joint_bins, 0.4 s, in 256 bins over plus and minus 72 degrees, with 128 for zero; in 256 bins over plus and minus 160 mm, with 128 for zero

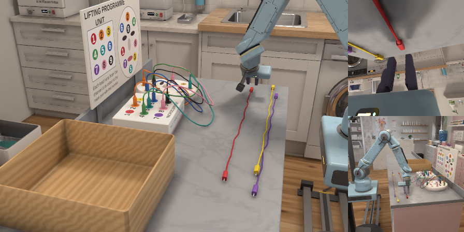R joints 25 33 10 125 -90 47 131, 451 -231 46, -1 -58 -82, 100 -2 0, 20. Torso joints 506. Base. Camera 342 1142 554, 26 -86 -44, -96 -29 0

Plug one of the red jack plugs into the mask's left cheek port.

128 131 127 128 124 126 133 70 128 128 128 128
